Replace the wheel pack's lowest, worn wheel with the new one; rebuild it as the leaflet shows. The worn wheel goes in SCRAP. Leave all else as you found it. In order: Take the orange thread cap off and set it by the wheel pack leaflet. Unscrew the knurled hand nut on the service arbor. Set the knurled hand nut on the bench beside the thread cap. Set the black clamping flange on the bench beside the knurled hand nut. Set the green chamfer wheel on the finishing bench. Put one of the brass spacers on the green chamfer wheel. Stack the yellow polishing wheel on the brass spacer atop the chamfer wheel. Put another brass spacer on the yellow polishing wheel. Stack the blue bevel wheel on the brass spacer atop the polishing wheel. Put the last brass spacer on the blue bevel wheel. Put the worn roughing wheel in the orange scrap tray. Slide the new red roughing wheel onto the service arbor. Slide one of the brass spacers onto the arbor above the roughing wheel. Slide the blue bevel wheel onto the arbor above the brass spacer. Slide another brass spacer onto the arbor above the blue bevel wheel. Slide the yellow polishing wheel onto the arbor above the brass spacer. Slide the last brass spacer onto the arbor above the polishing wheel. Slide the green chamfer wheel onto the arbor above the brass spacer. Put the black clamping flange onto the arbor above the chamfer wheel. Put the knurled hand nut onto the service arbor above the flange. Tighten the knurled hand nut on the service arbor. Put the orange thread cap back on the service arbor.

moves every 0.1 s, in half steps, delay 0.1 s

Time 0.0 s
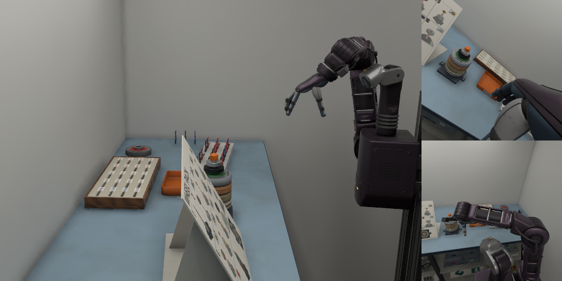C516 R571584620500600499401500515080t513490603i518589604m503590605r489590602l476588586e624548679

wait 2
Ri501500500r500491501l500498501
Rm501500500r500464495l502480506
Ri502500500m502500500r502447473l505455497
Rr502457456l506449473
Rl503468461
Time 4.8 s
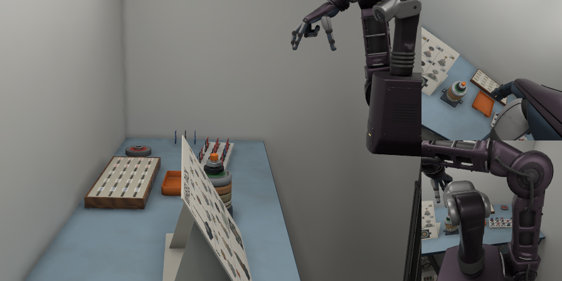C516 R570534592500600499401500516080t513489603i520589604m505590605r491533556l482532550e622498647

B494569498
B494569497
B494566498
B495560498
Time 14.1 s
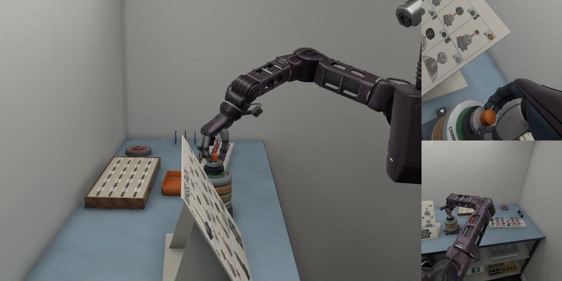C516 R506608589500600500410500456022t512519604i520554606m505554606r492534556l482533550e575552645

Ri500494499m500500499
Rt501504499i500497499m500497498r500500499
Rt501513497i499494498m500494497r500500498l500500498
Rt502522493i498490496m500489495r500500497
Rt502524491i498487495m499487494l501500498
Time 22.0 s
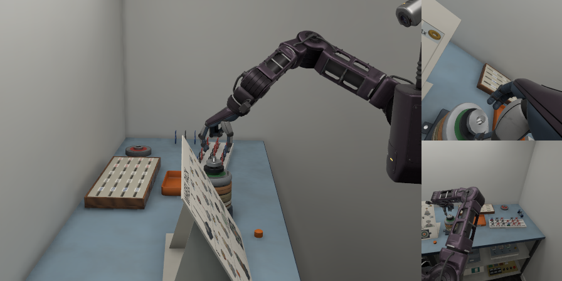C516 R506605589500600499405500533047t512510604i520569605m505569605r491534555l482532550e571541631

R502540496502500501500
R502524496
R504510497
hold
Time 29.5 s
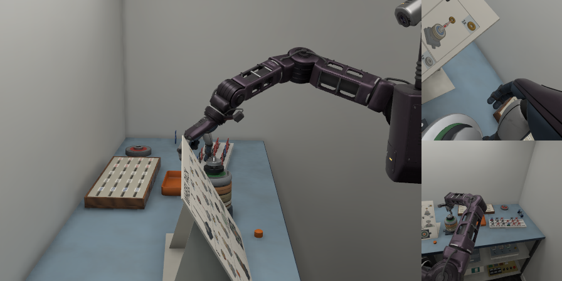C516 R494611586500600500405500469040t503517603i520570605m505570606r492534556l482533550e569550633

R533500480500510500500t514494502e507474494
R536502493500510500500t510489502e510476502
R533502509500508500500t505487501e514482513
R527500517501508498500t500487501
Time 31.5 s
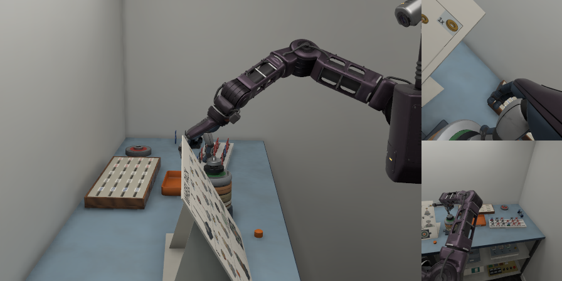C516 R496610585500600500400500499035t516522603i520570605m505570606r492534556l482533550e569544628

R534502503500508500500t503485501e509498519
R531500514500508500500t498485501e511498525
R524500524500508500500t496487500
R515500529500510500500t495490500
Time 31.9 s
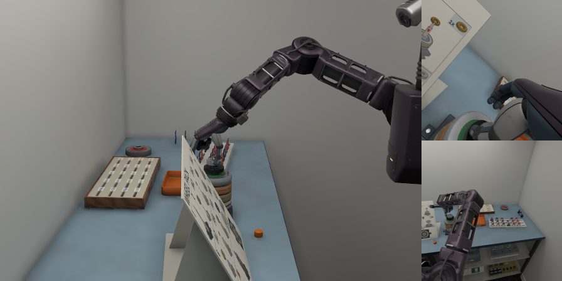C516 R501610587500600500400500504047t522510604i520570605m505570606r492534556l482533550e571543632

R505500531500510500500t494494500
R495498529500508500500t493499500
R485498524500508500500t492502500
R478498518502508501500t493505500
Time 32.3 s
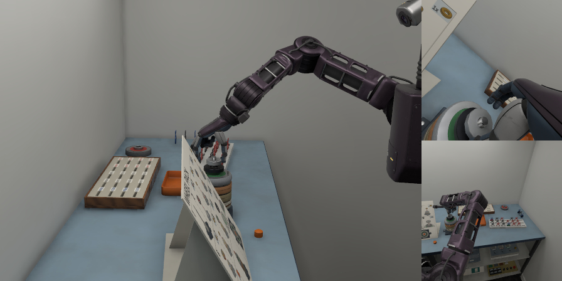C516 R502610593500600500400500510057t516500604i520570605m505570606r492534556l482533550e572544635

R472500507500508500500t495507500
R471500495500508500500t499508500
R474498485500508500500t501510501
R478498476502510501500t505510501
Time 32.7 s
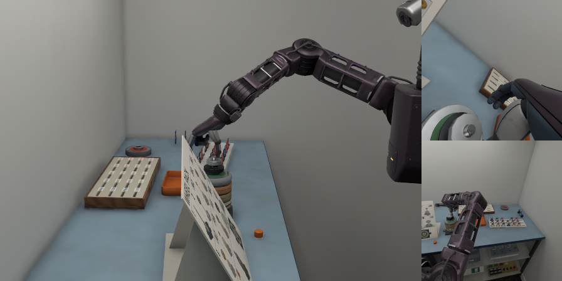C516 R497610595500600500401500516054t505503603i520570605m505570606r492534556l482533550e570546632

R487498467502510501500t508510501
R495498463499510502500t511507501
R509500462499508502500t514503501
R521500465500508500500t515496501
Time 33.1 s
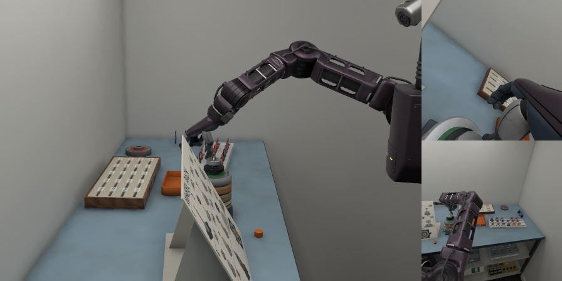C516 R494610591500600500402500521038t506519603i520570605m505570606r492534556l482533550e568546627

R532500475500510500500t512491501e501498498
R537500486500510500500t507487501e503500508
R538500500500510500500t501485501
R537500506500508500500t498485501
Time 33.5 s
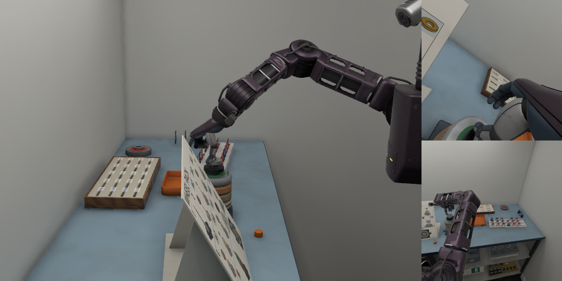C516 R499609587500600500404500527040t522517604i520570605m505570606r492534556l482533550e568545627

R537500511500508500500t497488501
R535500510500508500500t493495500
R524500505t493502500
Rt494505500
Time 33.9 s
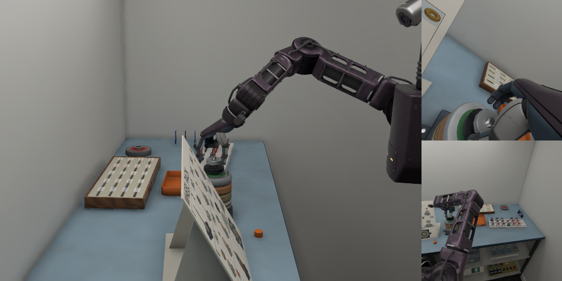C516 R506610589499600500406500533052t516505604i520570605m505570606r492534556l482533550e570543630

R504498497
hold
hold
R494500508
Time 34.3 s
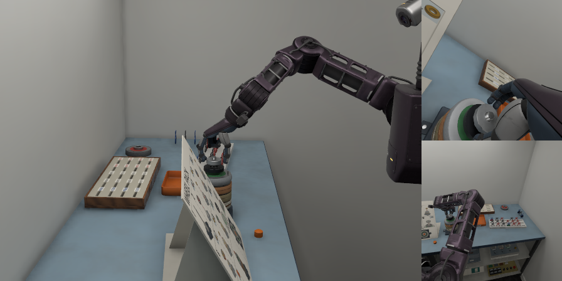C516 R506610589500600500406500533049t513509605i520570605m505570606r492534556l482533550e570543631

R487500518
R484502525
R481500526
R478498523t499503500
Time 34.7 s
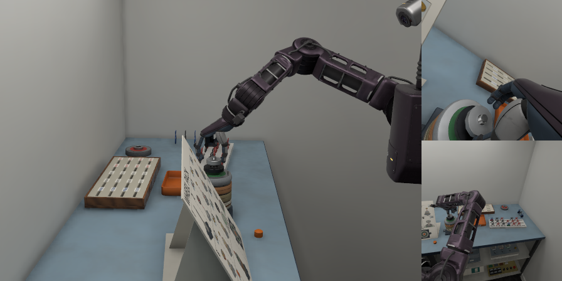C516 R503610593500600500405500533053t513504604i520570605m505570606r492534556l482533550e571545633

R474498519t499507500
R470500508t500509500
R469500496t502511500
R471498482t505511500
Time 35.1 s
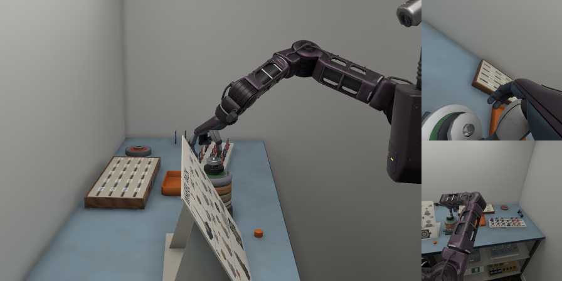C516 R498610597500600500405500533052t507506604i520570605m505570606r492534556l482533550e570547632

R476498471t507510500e487502467
R486500465t509506501
R497500459t511501501
R510500460t511496501
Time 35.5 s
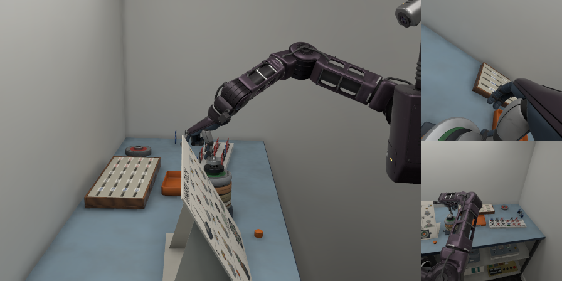C516 R494609592500600500405500533036t510521603i520570605m505570606r492534556l482533550e567547627

R521500465t509491501
R529500476t505488501
R535500487t501486501
R536502499t497485501
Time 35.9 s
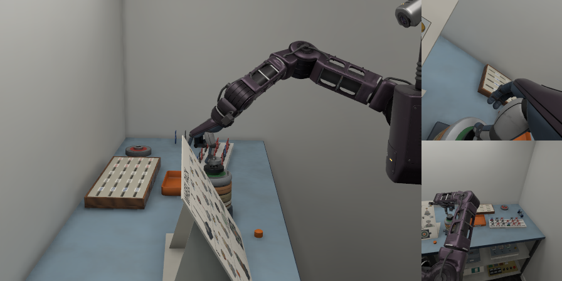C516 R499609587500600500405500533042t522515604i520570605m505570606r492534556l482533550e568546626

R533500509t495486501
R525500518t494489500
R517500525t493495500
R504500529t495503500
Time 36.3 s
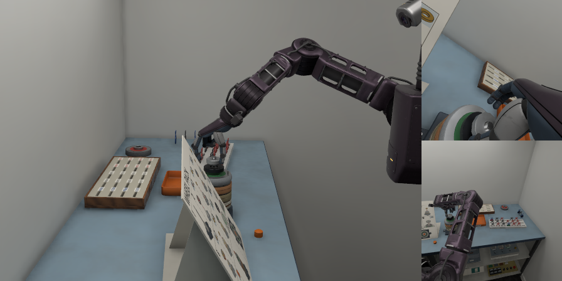C516 R503610591500600500406500533056t515501605i520570605m505570606r492534556l482533550e570544630

R496498527t495506500
R485498522t497507500
R479498517t498509500e496502498
R472498509t500510500
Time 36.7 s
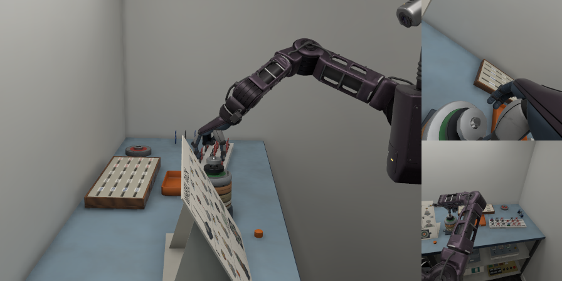C516 R501609596500600500405500533055t510502604i520570605m505570606r492534556l482533550e571545633

R468498498t502511500
R470500484t504511500
R475498473t507510500
R486500465t509507500
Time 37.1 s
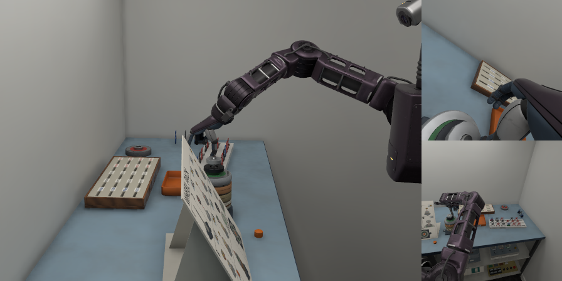C516 R496609596500600500405500533044t506513604i520570605m505570606r492534556l482533550e568547630

R494500460t510502501
R508500460t510497501
R519500465t508492501
R529500476t504489501
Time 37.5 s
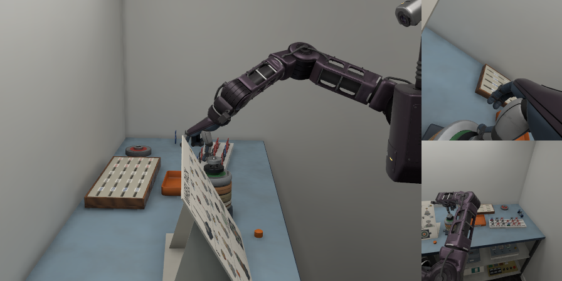C516 R495609589500600500405500533037t518520604i520570605m505570606r492534556l482533550e567547626

R533500487t500488501
R534500498t497489501
R535500505t495492500e513484515
R536500508t494495500e516482518
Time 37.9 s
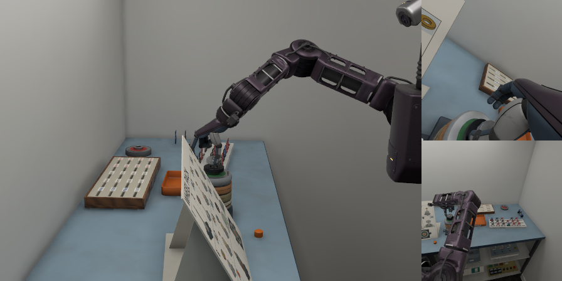C516 R501609588499600500406500533051t518507605i520570605m505570606r492534556l482533550e569545628

R534500507t494498500
R523498502t496502500
R511498501t498504500
hold
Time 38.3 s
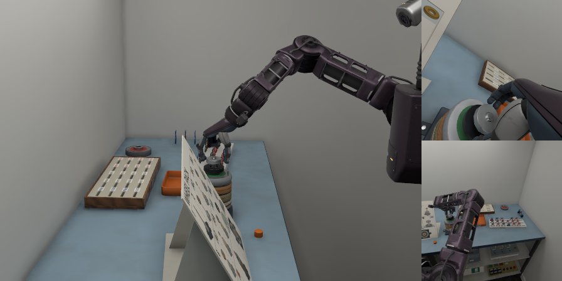C516 R506609589500600500406500533049t512508605i520570605m505570606r492534556l482533550e571542630

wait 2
Rt500501500
Rt500505500i500495500m500495500
R502500496
Rt500505500i500495500m500495500
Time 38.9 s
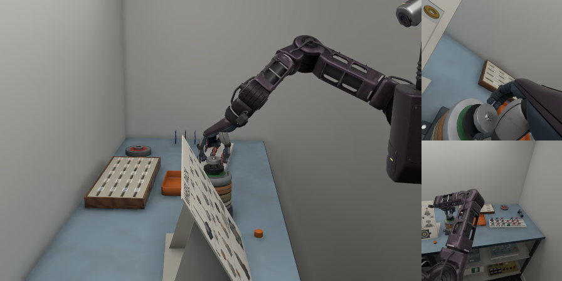C516 R506609589500600500406500533042t512512605i520566605m505566606r492534556l482533550e571543630

Rt500504500i500495500m500494500
Rt500504500i500495500m500494500
Rt500501500i500497500m500499500
Rt500506499i500497499m500497498r500500499
Rt501513498i499494499m500494498r500500497l501500498
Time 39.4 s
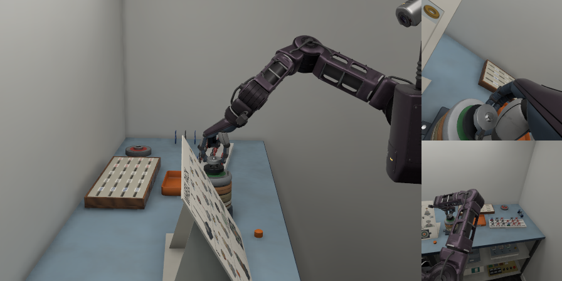C516 R506610589500600500406500533036t512514605i520563606m505563606r492534556l482533550e571543630

Rt502519496i499492498m500491497
Rt502517496i499491498
Rt501518496i499489498m500490497r500500498l500500498
Rr500500498
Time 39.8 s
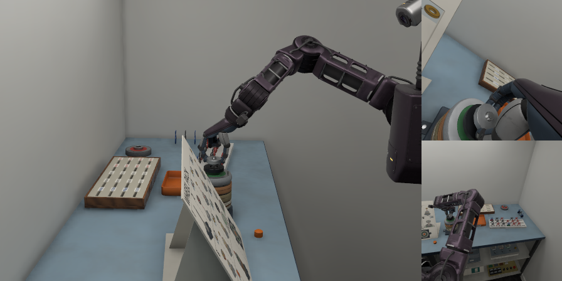C516 R506610589500600500405500533033t513516604i520562605m505562605r492534551l482533547e571543630

Rr500500498l500500498
Ri499490498r500500498l501501498
hold
Rr500500498l500500498
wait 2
R502484496t502518496r499501499l500501499
R502466496
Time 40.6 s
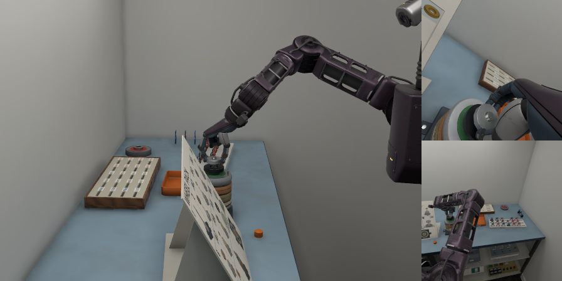C516 R506610589500600500405500533033t512516604i520562605m505562605r492534549l482533544e571542630

R507442494
R516430490500498500500
R539442478500494500500m500491498r500501499l500501499e525460503
R564464466500490500500e526462506
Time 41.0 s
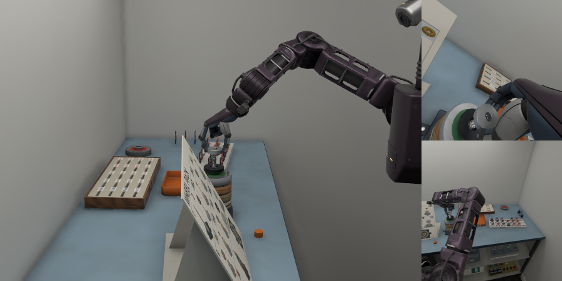C516 R507599588500600500405500532033t513516604i520562605m505562605r491535548l482535543e574537631

R588486453500486500500e524464505
R601502445501484498500e519472502
R600528447501484498500e507486494
R588556453501486498500e493504488
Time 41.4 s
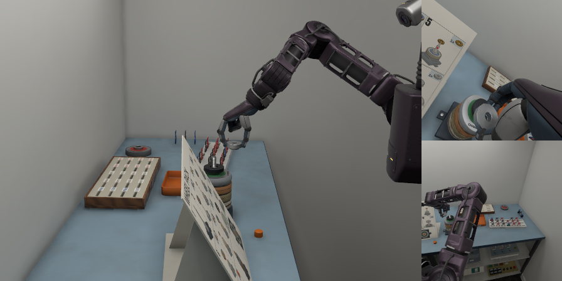C516 R524597580500600500403500523033t513516604i520562605m505562605r491535547l482535542e578531631

R557586467500490500500e475528484
R532608479e460550481
R513620491e453568482
R506622496499498497500e455578483
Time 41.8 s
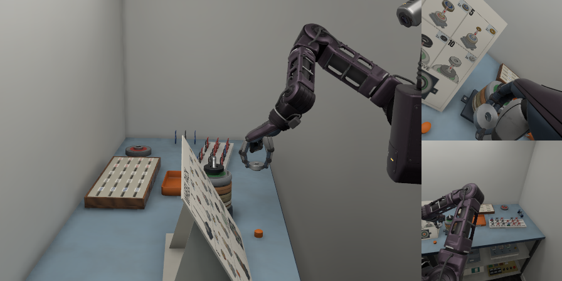C516 R534614575499600500402499518033t513516604i520562605m505562605r491535547l482535542e571539628

R503618499e459582488
R501608498e465590495
R503582499e475586502
R503556499
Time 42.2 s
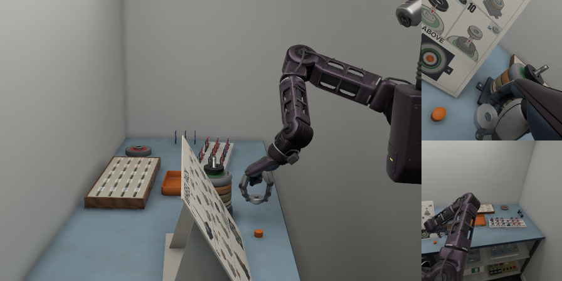C516 R534636575501600500401501517033t513516604i520562605m505562605r491535547l482535542e564556626

R503526499
hold
hold
hold
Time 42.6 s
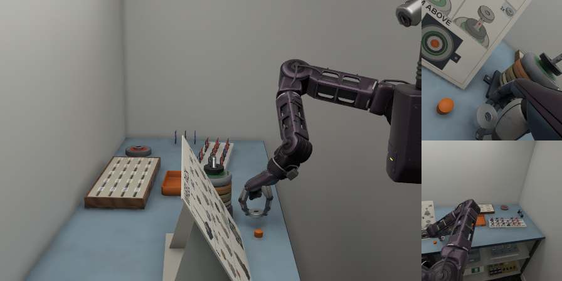C516 R534641575501600500401501517033t513516604i520562605m505562605r491535547l482535542e564559627

R501506498
R500516500
R500526500
R501530498
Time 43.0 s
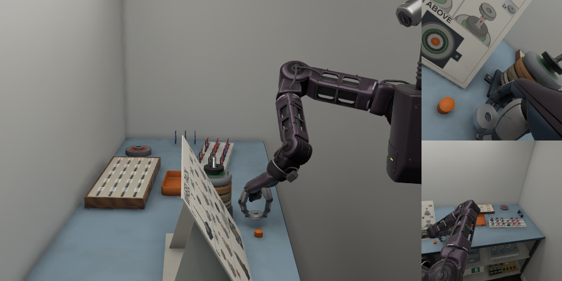C516 R534644575500600500401500517033t513516604i520562605m505562605r491535547l482535542e563562627

R501526498
R501518498t501514497i499492498m500493498
R503510499t500505500i500497500m500498500
Rt500499500i500501500m500501500
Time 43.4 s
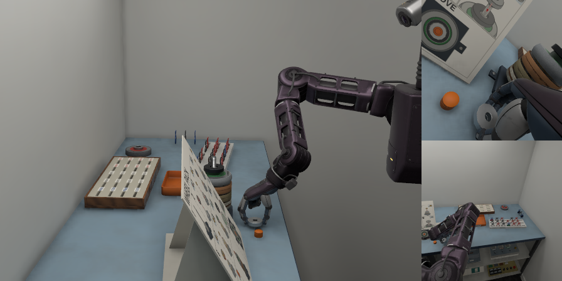C516 R534648575500600500401500517034t513515605i520562605m505562606r491535547l482535542e563565626

Rt500497500i500503500m500503500
Rt500495500i500505500m500505500
Rt500494500i499507500m500508500r500500503l500499503
Rt500496500i499505500m500505500r500499503
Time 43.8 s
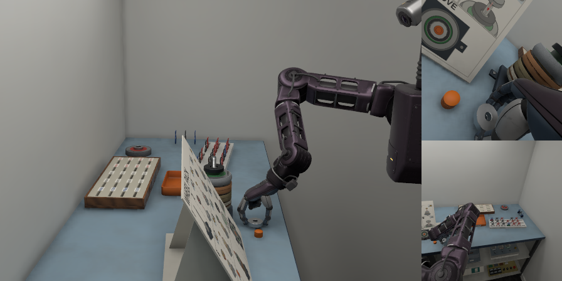C516 R534648575500600500401500517047t513510605i520569605m505569606r491535549l482535544e563565626

Rt500499500r500499506l501498505
Rl500499502
Rr500499504l501498503
R501492498i500499500r500500502
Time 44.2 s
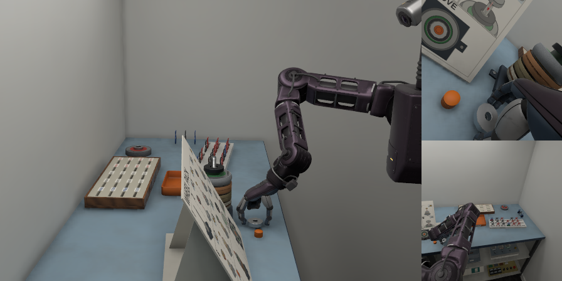C516 R534648575500600500401500517048t513509605i520570605m505570606r492534554l482533548e563565627

R501478498
R501450498r500500501l500500501e508460506
R501420498e514436507
R502396496e523416508
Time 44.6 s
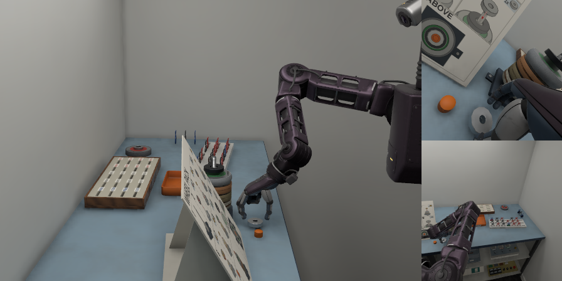C516 R534640575500600500401500517047t513509605i520569605m505570606r492534555l482532549e564559628

R502382496l500501501
R501376498
R500376500
R489380506502502501500t500498500i500502500m500501500e542428515
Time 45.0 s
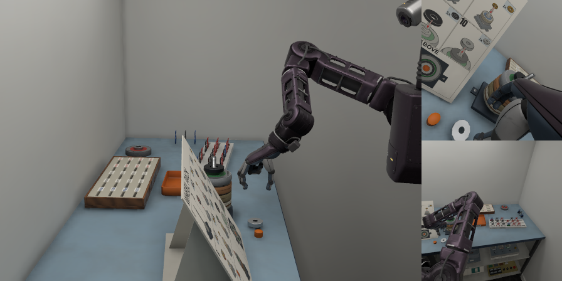C516 R534617575500600500401500517047t513509605i520569605m505570606r492534555l482533550e571543631

R472390513502506501500e539440511
R446414526500510500500t500495500i500505500m500504500e526464510
R420442540500514500500e509492509
R402472549500516500500t500494500i500506500m500506500e494512504
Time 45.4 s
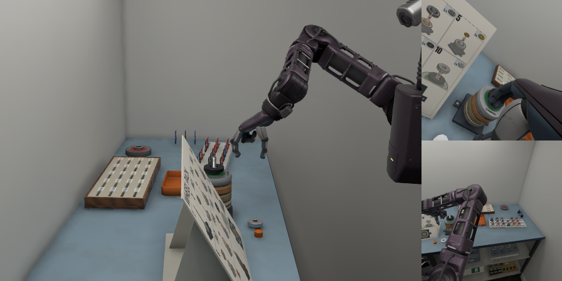C516 R525600580500600500403500522055t513505605i520573605m505573606r492534555l482533550e576535633

R397492551500518500500e483524494
R412514543502516501500t500496500i500503500m500504500
R440538529501510503500
R466558515501506503500
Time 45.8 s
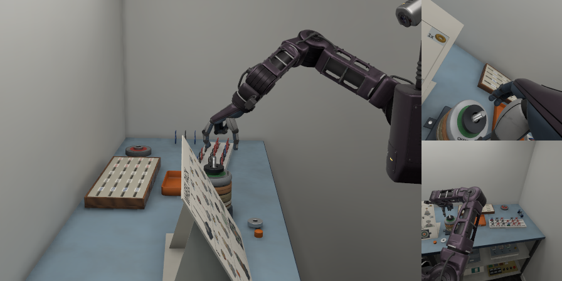C516 R508601588501600500405501532064t513501605i520578605m505578606r492534555l482533550e572540632

R487566505
R498560499
R502544496
R504526497t500504500i500496500m500496500
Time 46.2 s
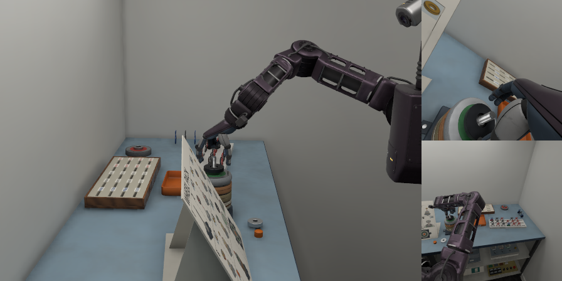C516 R506613589500600500406500533065t513500605i520578606m505578606r492534555l482533550e569547632

R504512497
Rt500504500i500496500m500496500
R501500498t500504500i500496500m500495500
Rt500504500i500496500m500495500e500494496
